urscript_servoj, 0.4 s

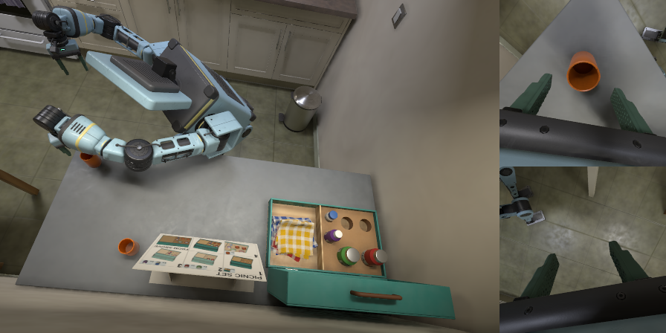R joints 138 71 -66 101 -67 113 -41, 460 -388 184, 3 24 -97, 99 -16 -1, 72. L joints 144 0 -86 56 -79 102 -37, 599 -15 135, 0 0 -100, -100 9 0, 84. Torso joints 224. Base. Camera 416 738 1111, -35 -28 -90, -81 58 13
servoj([2.4134, 1.2396, -1.1482, 1.7675, -1.1745, 1.9685, -0.7192]) # right
rq_move(88) # right
servoj([2.5080, 0.0010, -1.4995, 0.9794, -1.3736, 1.7838, -0.6510]) # left
rq_move(60) # left
set_torso([0.224])
set_base([0.000, 0.000, 0.0000])

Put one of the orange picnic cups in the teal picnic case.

servoj([2.4404, 0.0520, -1.5259, 1.1000, -1.4058, 1.7167, -0.5883]) # left
rq_move(67) # left
set_base([0.000, 0.000, -0.0002])
